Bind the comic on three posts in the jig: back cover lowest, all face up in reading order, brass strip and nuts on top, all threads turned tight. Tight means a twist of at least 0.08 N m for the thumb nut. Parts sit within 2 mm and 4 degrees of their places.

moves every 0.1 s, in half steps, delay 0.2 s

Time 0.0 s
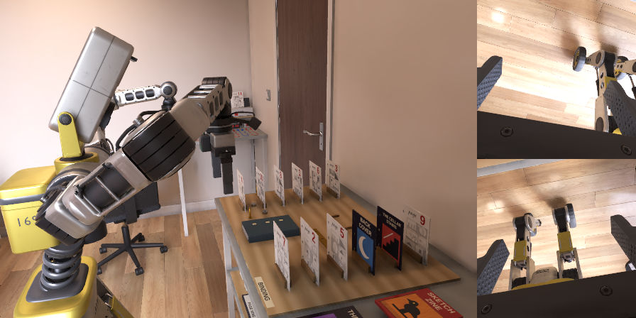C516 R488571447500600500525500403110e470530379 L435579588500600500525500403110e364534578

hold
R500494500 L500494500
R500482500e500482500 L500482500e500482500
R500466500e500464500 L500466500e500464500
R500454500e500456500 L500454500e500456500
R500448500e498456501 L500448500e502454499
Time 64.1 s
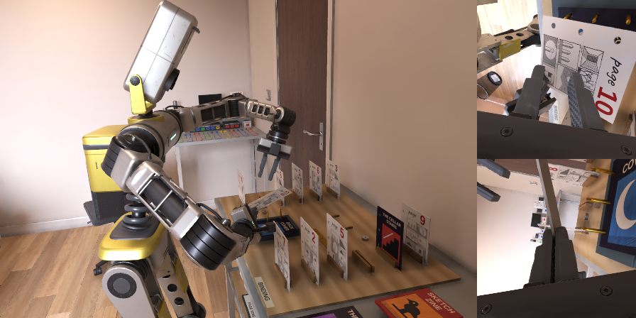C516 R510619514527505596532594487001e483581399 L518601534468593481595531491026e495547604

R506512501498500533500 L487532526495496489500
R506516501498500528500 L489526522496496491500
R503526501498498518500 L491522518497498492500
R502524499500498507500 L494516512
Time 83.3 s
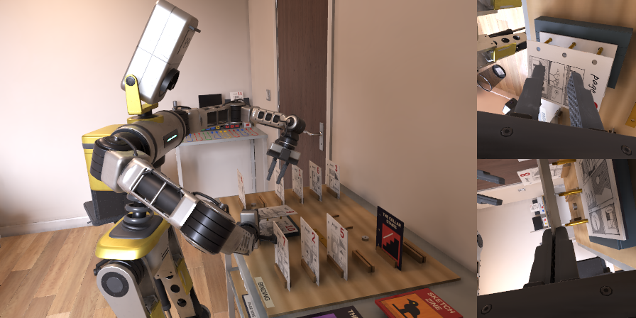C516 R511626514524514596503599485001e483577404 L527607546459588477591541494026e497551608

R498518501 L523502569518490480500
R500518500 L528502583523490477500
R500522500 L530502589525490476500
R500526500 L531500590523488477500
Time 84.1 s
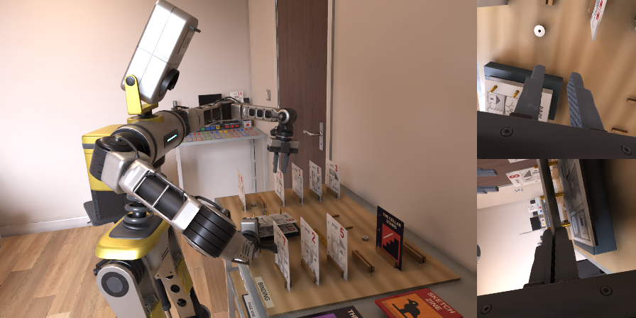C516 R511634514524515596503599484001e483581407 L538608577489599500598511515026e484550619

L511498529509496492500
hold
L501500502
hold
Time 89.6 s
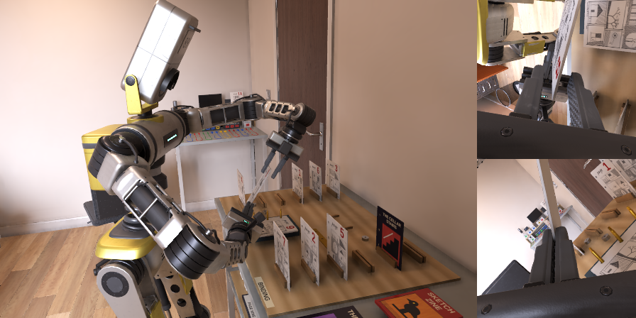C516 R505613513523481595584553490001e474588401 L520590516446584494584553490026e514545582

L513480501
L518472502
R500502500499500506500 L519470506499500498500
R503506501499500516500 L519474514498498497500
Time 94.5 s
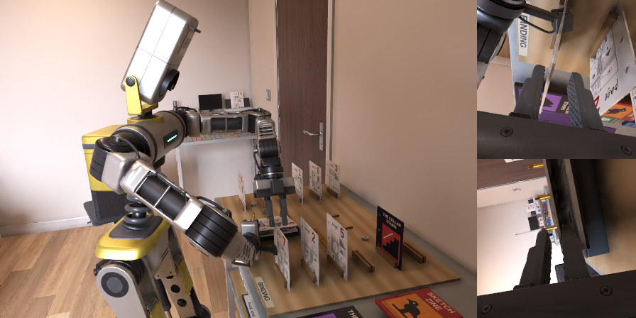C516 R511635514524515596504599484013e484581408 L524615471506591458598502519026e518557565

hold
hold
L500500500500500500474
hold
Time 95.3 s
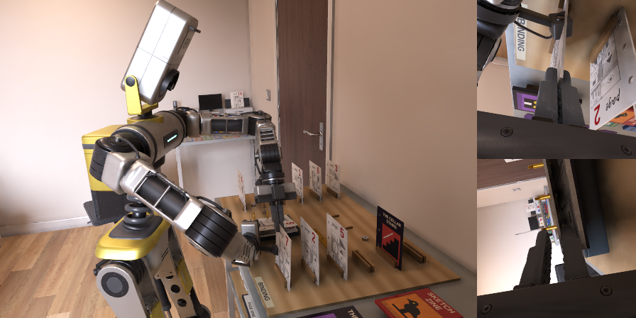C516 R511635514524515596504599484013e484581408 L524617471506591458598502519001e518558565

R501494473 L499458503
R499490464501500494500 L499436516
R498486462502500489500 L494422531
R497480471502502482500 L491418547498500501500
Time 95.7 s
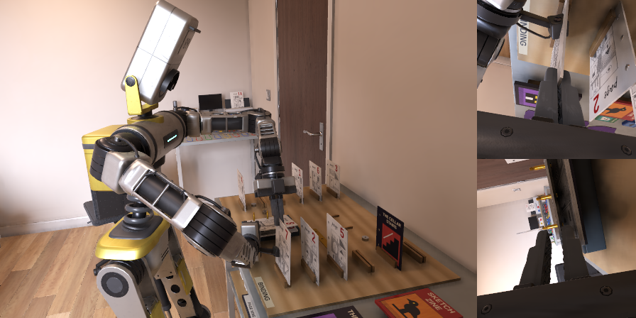C516 R511634509524514596505599484013e482579404 L524608472506591458598502519001e518554567

R493476483503502473513 L489422561498502504500e482462566
R492478488504500471500 L493440578496504515500e474480579
R492478488504500471500 L497462587493508525500e468504583
R492478488503502473500 L501488589492510530500
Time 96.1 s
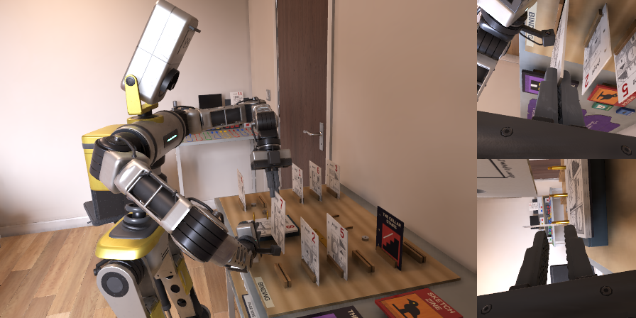C516 R510630505527509596520597486026e479578400 L522593483503590457598505518001e516547577

R492476488505502472500 L505504584490510534500
R492476488504500471500 L506512579490510534500
R492476488504500471500 L506516576490510534500
R492476488504502471500 L506516576490510534500
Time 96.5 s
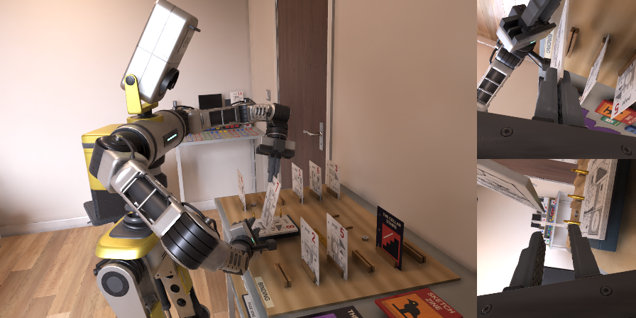C516 R508625502528500596540591488026e475579397 L523591502480585451595529510001e508551594

R492478488502502472500 L508516575490510534500
R492478488503502473500e493498490 L507516573491512533500
R492476488505500472500 L507514570490510531500
R494476495503500473500 L507510559491508526500
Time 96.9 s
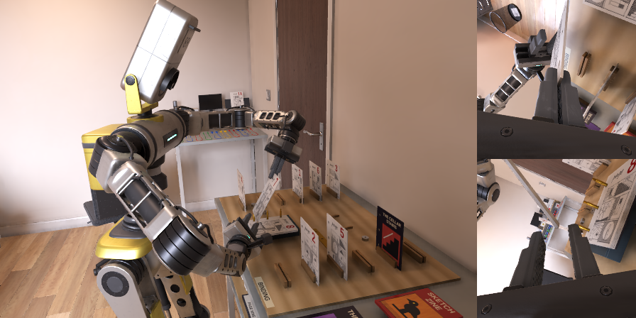C516 R506619499528491595561578490026e471580393 L524595521452570447583555498001e502559603

R496478505503502476500 L505508545494506519500
R502484520503500486500 L502506523498504511500
R507490531501500494500 L500502507
R508494533
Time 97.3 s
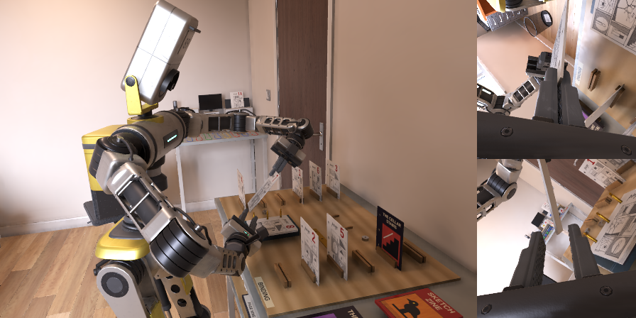C516 R505615499527484595573568491026e470580393 L525596531440560446574566491001e501562604

R507496527 L500500500
R506498515
hold
hold
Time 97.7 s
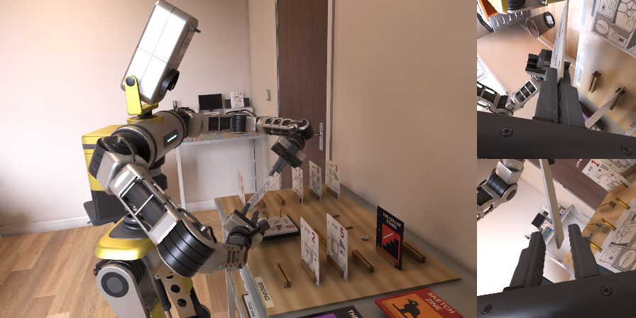C516 R507614506527483595574567491026e473583396 L525596531440559447574567491001e501562603

R499500498500500500474
hold
hold
hold
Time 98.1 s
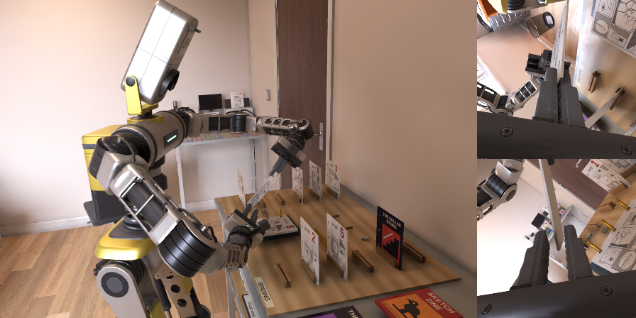C516 R507614506527483595574567491004e473583397 L525596531440559447574567491001e501562603

hold
hold
L500500500500500500525
hold
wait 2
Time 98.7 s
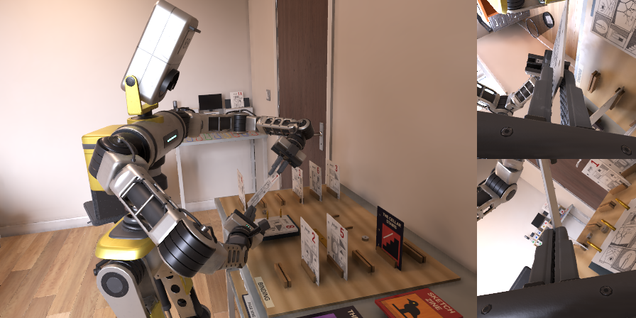C516 R507614506527483595574567491001e473583396 L525596531440560447574567491026e501562603

L504496502
L510490508
R502502503499500506500 L519482516
R502504506499498516500 L526476523e507482495
R504508509498498526500 L524480527503502498500
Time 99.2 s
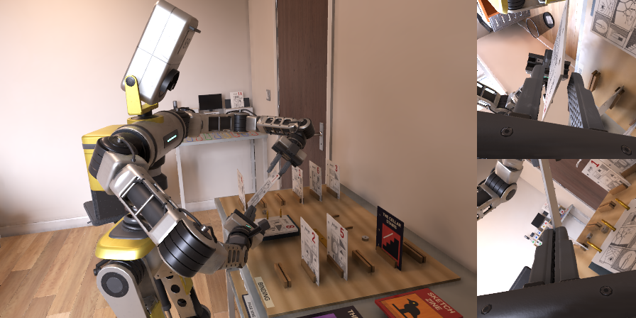C516 R507614506527483595574567491001e473583396 L526595532440559447574567491026e501562603

R507512510497498531500 L518494529509504492500
R506514513497498534500 L508512529513506486500
R506514513496500537500 L499524523515508483500
R506512513496500537500 L490530517515510483500
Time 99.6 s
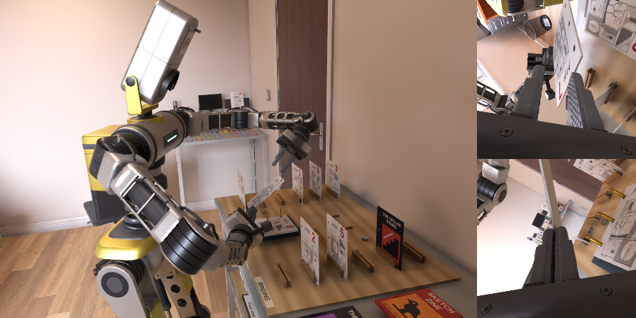C516 R508616508528491596559580490001e475582398 L532592538442564450577564492026e502558603

R506512513496498537500 L489532515515508483500
R506514513496498537500 L489534515515508483500
R506514513495498535500e522480514 L491532516516508481500
R505514511495498535500e523478516 L490530514515508483500
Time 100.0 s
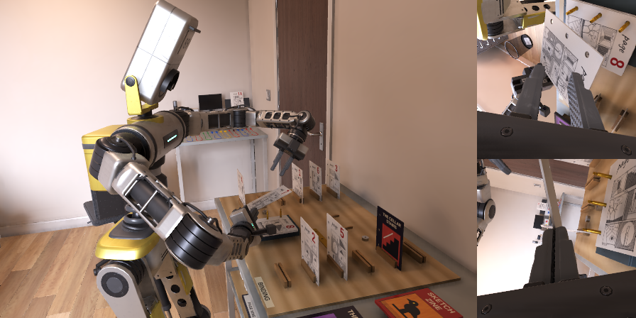C516 R509618510528501596537592488001e477580399 L530598542447575460583555494026e500557605

R505514511497498534500e522478514 L492526513513506486500
R504520509497500527500 L494522512511506488500
R503526505497500517500 L494518509508504490500
R501522502498500508500 L496512505505502494500
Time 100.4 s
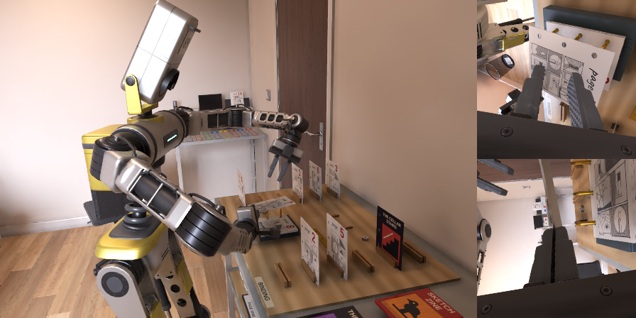C516 R511622513525511596511598486001e482576402 L528605545455585472589545494026e498557607

L499506503503502498500
R500502500 L500500500
hold
hold
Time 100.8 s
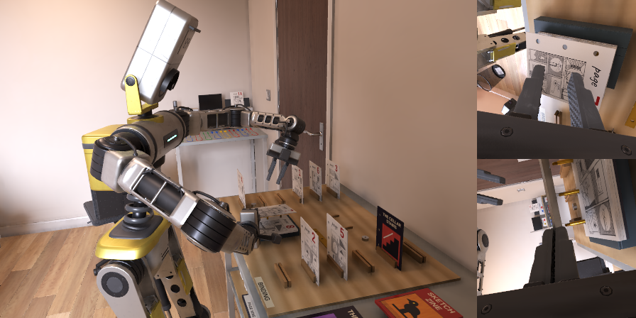C516 R511626514524514596503599484001e483576404 L527607546459588477591541494026e497557608

R501500494
R503498486
R503496483
R503498486
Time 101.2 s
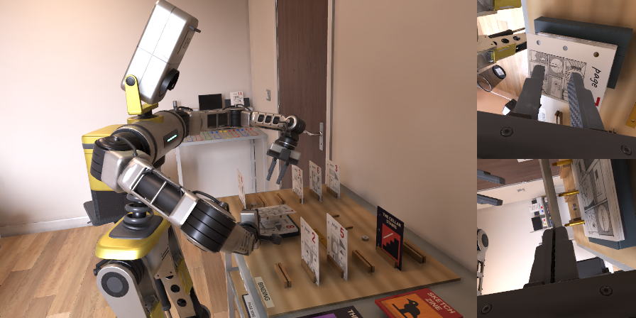C516 R511626513524514596503599484001e483576404 L527607546459588477591541494026e497557608

R502498492
hold
R500500500
hold
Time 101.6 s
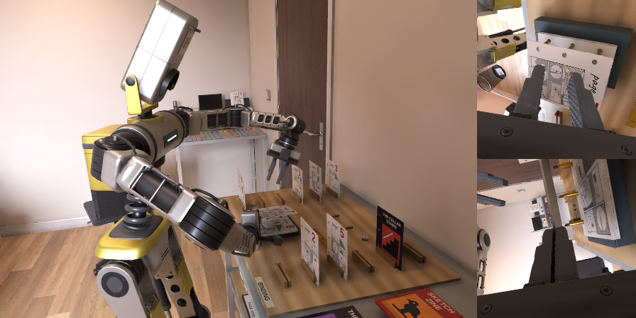C516 R512625510524514596503599484001e483574402 L527607546459588477591541494026e497557608

L502500503
R501508502 L521500520502498496500
R501514502501498502500 L545500540505494489500
R498518501 L563502556507492485500
R498518501 L574502565509492484500
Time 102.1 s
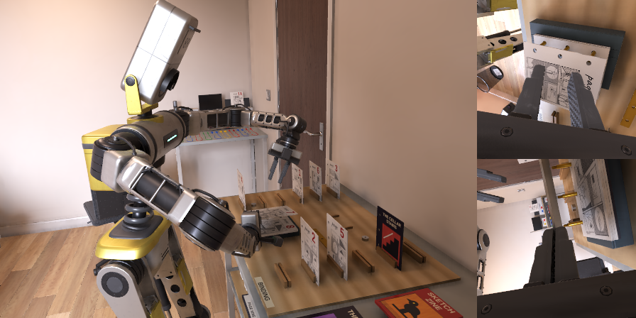C516 R512627511524514596503599485001e483574403 L532607550463590478593537496026e497556609

R500520500 L578500567509490484500
R500522500 L578500567507490483500
R500524500 L578502570509492482500
R500524500 L579500569509492482500
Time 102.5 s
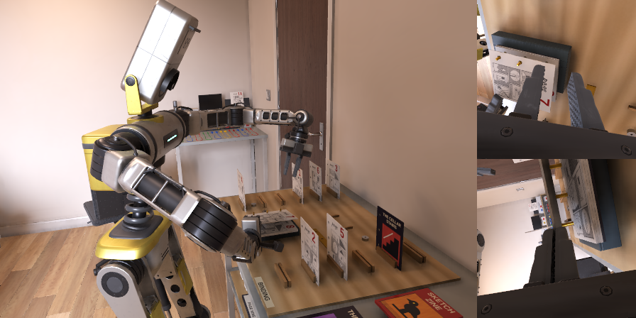C516 R512631511524514596503599485001e484577405 L549607565475595481596526505026e497555608

R500516500 L579500569509492482500
L581500571509490482500
L579500569509490482500
L577500566510492483500
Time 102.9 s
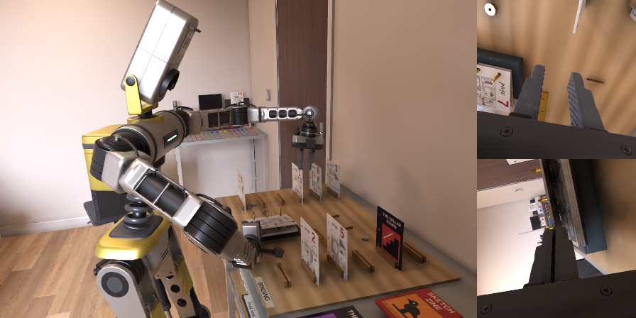C516 R512634511524514596503599485001e484578406 L566608581489598486598513513026e501555604

L567500558509494484500
L554500546505494487500
L533500526
hold
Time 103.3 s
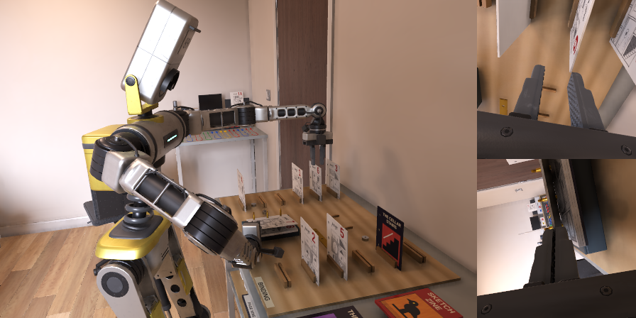C516 R512634511524514596503599485001e484578406 L580608594500600491598502519026e508554595

L503500501502500499500
hold
R500500500499500498515 L500502500
L499512498502500499500
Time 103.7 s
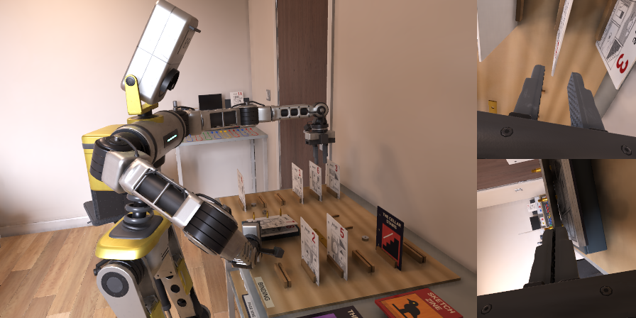C516 R512634511524514596503599485001e484578406 L582607595501600491598500519026e509553593

L497526499501500497500
L497534502501500497500
L496536501501500497500
L499528498
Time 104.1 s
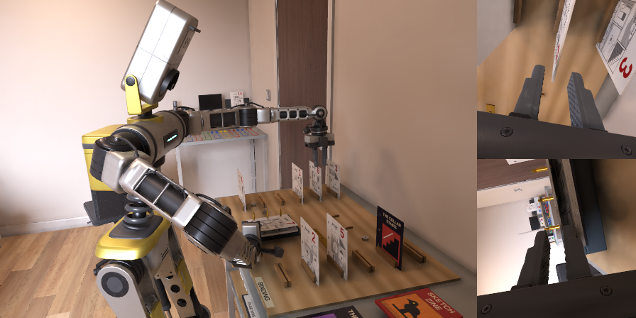C516 R512634511524515596503599484016e484578406 L581611595503600492598499519026e508555595

L500520500
L500510500
L500504500
hold
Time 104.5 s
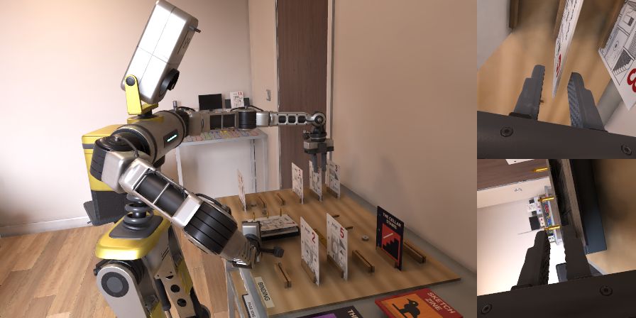C516 R512634511524515596503599484016e484578406 L581617595504600492598498519026e507558596

hold
L500500500500500500474
hold
hold
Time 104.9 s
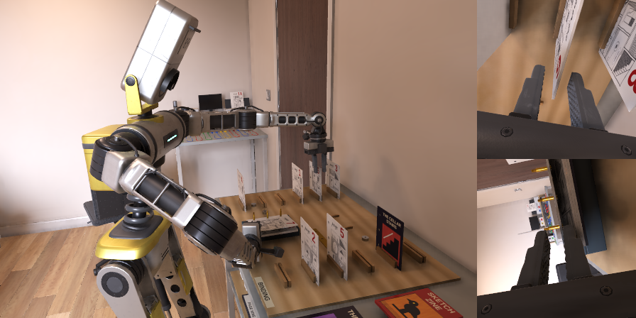C516 R512634511524515596503599484016e484578406 L581617595504600492598498519009e507558596

hold
R499500498 L500496500
R500498490 L500480500
R499494481502500499500 L499464496
R498488480502500492500 L505456475
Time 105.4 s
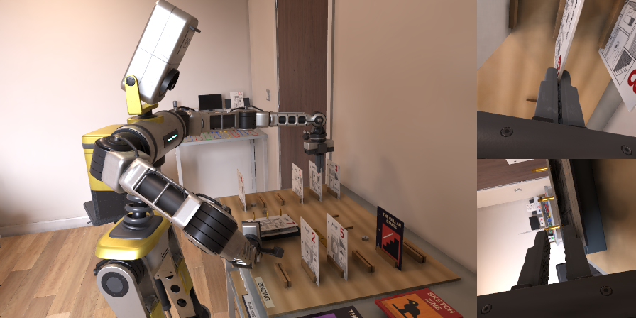C516 R512634510524515596503599484016e483578405 L581616595504600492598498519001e507557596

R494486485503502483500 L509456450
R493482490502502479500 L512466423
R492482496503500476510 L509480408499500503500
R492480498503500473500e494504495 L494486404497502507500e517488471
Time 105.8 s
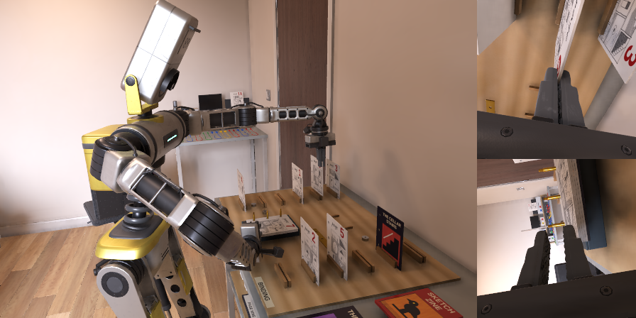C516 R511632507525512596510598485016e481578402 L582608589504600492598498519001e508554595

R492480498503502476500e488508489 L474486406495504513500
R491480497503502476500e484510487 L452486414494506519500
R489480498502500474500 L437486417492508523500
R492480498503502473500 L429486425491508526500
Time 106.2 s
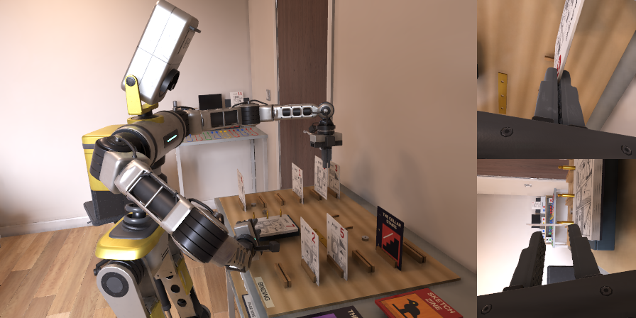C516 R509628506528505596528595487026e478579400 L581604569498600490598503518001e511552590

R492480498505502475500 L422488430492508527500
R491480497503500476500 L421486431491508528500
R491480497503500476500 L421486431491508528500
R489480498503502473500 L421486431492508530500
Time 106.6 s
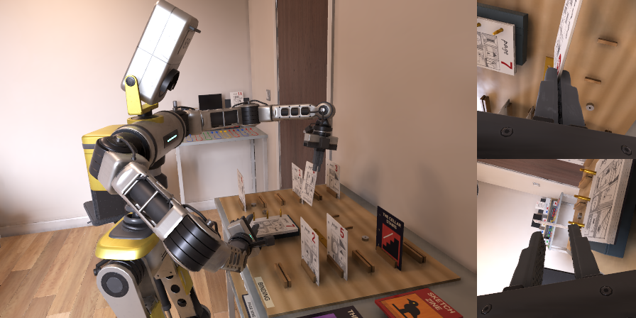C516 R507623505529496596548587489026e475582397 L563601550477596485596525510001e511553589

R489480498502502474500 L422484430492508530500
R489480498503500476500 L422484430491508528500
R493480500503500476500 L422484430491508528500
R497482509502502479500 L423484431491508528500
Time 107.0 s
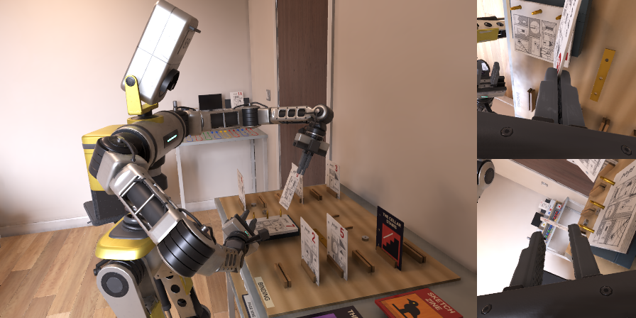C516 R505618505528489595564577490026e472583396 L546597534456588481589545502001e512555587

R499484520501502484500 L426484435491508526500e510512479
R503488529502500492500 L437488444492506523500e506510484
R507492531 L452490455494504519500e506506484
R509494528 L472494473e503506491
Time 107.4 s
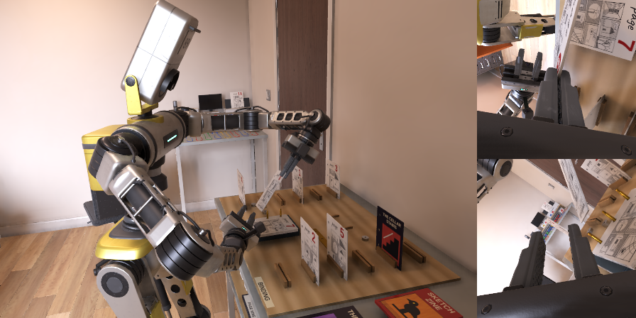C516 R504615507527484595573568491026e472585397 L531594521440577479579560495001e513557584

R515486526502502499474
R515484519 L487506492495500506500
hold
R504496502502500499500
